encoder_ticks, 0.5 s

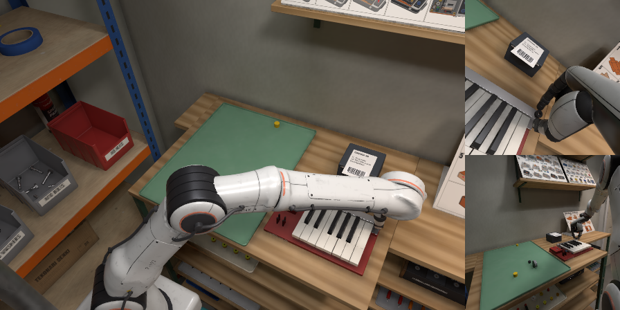R joints 53 32 78 19 58 -83, 565 -487 947, -2 -1 -100, 100 -7 -2, 9, tips 20 44 176, 25 86 179, 9 64 99, -14 58 88, -31 58 79. Torso joints 443. Base. Camera -86 -450 1801, 58 38 -71, 47 -88 -9
2651,2413,2932,2268,2712,1104,9,20,44,176,25,86,179,9,64,99,-14,58,88,-31,58,79,443,0,0,2048

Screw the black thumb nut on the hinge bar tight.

2651,2413,2931,2268,2713,1104,0,14,62,175,33,69,176,9,63,99,-14,58,88,-30,58,79,443,0,0,2048
